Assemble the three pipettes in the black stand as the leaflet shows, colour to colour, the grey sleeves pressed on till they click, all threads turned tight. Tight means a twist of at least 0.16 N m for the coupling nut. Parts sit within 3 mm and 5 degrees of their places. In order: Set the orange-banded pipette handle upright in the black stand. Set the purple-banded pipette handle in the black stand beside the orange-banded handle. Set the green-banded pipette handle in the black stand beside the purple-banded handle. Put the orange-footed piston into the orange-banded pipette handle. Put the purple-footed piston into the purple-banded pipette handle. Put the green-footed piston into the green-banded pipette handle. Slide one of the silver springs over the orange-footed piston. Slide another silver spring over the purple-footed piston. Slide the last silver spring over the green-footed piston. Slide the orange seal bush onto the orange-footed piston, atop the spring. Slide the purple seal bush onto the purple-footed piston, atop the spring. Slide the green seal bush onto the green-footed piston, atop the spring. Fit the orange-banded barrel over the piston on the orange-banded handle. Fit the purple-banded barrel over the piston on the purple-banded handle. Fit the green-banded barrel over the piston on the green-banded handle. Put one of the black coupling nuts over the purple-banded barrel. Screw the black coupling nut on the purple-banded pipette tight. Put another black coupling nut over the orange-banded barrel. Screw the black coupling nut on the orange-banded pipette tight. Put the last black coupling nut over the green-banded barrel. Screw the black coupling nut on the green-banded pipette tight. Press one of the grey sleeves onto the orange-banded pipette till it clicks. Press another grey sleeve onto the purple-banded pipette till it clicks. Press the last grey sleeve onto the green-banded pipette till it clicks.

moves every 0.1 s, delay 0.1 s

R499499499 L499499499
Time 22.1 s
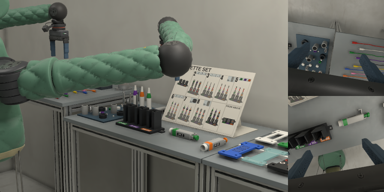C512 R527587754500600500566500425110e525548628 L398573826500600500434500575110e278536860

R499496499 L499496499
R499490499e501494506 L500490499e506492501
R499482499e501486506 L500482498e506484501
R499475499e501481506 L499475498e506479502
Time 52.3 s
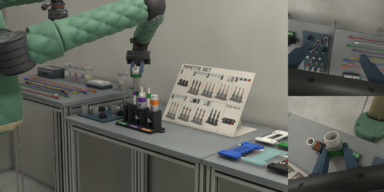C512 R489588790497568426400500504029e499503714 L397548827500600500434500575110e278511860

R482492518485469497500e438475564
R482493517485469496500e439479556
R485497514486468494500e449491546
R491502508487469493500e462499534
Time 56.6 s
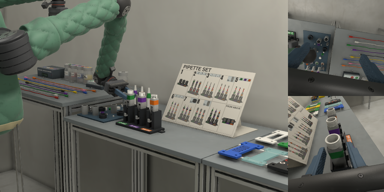C512 R486613795567533433429500429046e472503743 L399545827500600500434500575108e281509861

R503451494502500501500 L535523521501500500460
R507450489503500503500 L537531523501500500460e531506507
R515458479505500505500 L537534522500500500462
R521466470508500508500e523471458 L537535522
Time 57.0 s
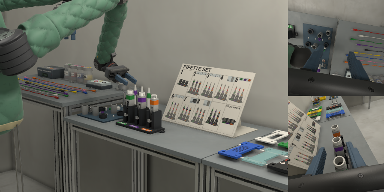C512 R487596793566536434430500429046e473491736 L411554836499600500434500575042e290511863

R527479462510500510500e531479450 L536534522
R530487458512501511500e536485443 L537535523
R531495457512501511500 L537534523501500499500
R531496458512500512500 L537535524
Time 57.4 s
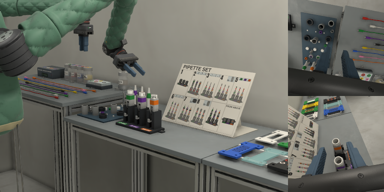C512 R498586779560553440430500429046e486478713 L427569846499600499434500575026e302514865

R530497458512500512500 L536536524e539514503
R530497458512500512500 L536536524e540513502
R530496458512500511500 L536534523e542515501
R530496458512500511500 L536534523e544518500
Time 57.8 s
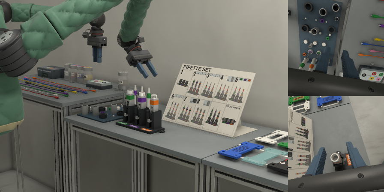C512 R511586762549572451430500429046e501476683 L442584857500600499434500575026e316519867

R530497457512501512500 L537535523e546519498
R531496458512500512500 L537535524
R530497459511500512500e515522433 L536534523
R530496459511500511500e511523434 L535535523
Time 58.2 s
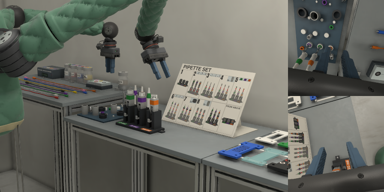C512 R526584743534588467430501429046e512482641 L460602868499600499434500575026e336527866

R529496459512500511500e507526436 L531535521
R529496458512500512500e505531436 L525536517
R529496459512500512500e502532442 L515528510
R529495460512500511500e501536447 L506519504
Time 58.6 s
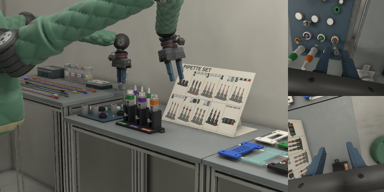C512 R537584728520596481430500429046e513490618 L471615876500600499434500575026e346534865

R526496463510500510500e503548452 L500509501
R523496467509500509500e504555460
R518497475507500507500e504546475
R511498484505500505500e503530488
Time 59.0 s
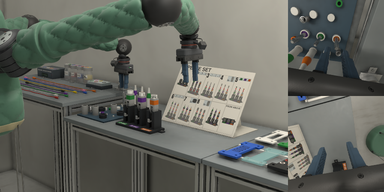C512 R551582711503600498430500429046e512514589 L473621877500600500434500575026e349536864

R504498494e504513501
Re504504507
hold
hold
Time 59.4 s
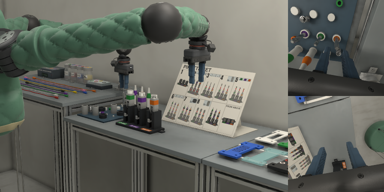C512 R553582708500600501430500429046e512517587 L473621877500600500434500575026e349536864

hold
hold
R498498500 L498497499
R497498502 L497497500
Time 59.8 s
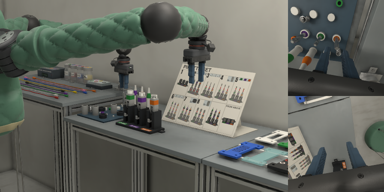C512 R553582708500600500430500429046e512517587 L473621877500600500434500575026e349537864

L497497500
hold
hold
hold
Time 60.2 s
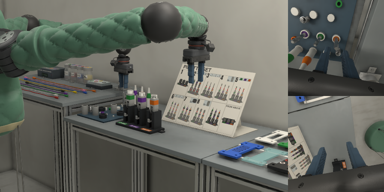C512 R553582709500600500430500429046e512517587 L473620877500600500434500575026e348536864

L499504500
L498509500
L498517501
L498520501
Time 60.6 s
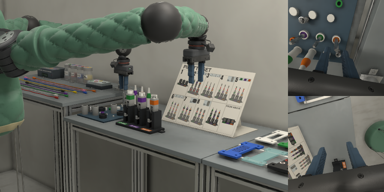C512 R553582708500600500430500429046e512517587 L473623877500600500434500575026e349537864

L499519501
L499512501
Le511506497
L498501499
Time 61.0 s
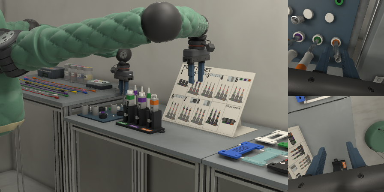C512 R553582709500600500430500429046e512517587 L473630878500600500434500575026e350542864

hold
L498500499500500500474
hold
hold
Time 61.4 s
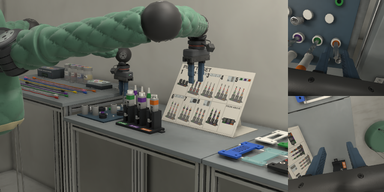C512 R553582708500600500430500429046e512516587 L473630877500600500434500575025e350541864

hold
L499497500
L499492500
L499484500
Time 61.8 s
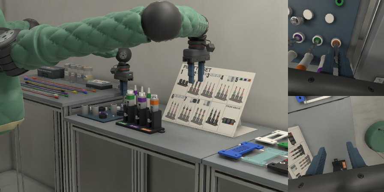C512 R553582709500600500430500429046e512516587 L473630877500600500434500575010e350541864

L498470500
L498458499e506483497
L500449495
L503447488
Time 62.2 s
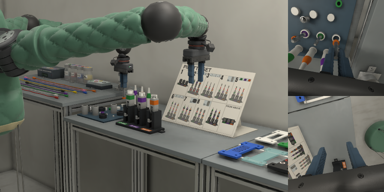C512 R553582709500600500430500429046e512517587 L473617877500600500434500575010e348536864

L507454476
L511464465e519484492
L514478456
L516485451
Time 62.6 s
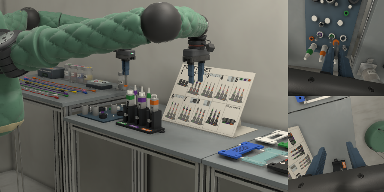C512 R553582708500600500430500429046e512517587 L477600866500600500434500575010e350527863

L517490448e529499490
L516491450e529497489
L516492448e532496487
L516492448e533498486
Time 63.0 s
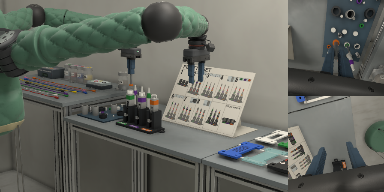C512 R553582709500600500430500429046e512517588 L485596844500600500434500575010e358523860

L516492449e533498485
L516492449e534499484
R498498500 L516492448e536499482
L516492450e535498481
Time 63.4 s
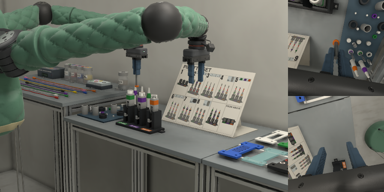C512 R553582708500600500430500429046e512517588 L492593822500600500434500575010e369520855

L517492449
L517491448
L516491449e536500477
L515492450e536499475
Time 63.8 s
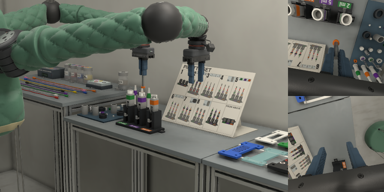C512 R553582708500600500430500429046e512517588 L501591801500600500434500575010e381518847

L516491448e537499473
L516492449e537502472
L515492452e535502472
L513494458e531501473
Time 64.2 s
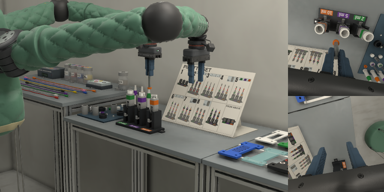C512 R553582708500600500430500429046e512517588 L508588780500600500434500575010e394515838

L510494468e525503478
L505495480
L501497492
hold
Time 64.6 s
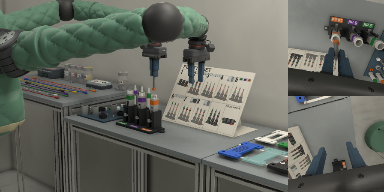C512 R553582708500600500430500429046e513517588 L513586767500600500434500575010e402514830

hold
hold
L498503500
L498508500
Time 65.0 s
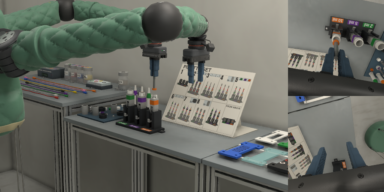C512 R553582708500600500430500429046e512517588 L513587768500600500434500575010e403514830

L497513500
L498515500
L498516501
L498515501
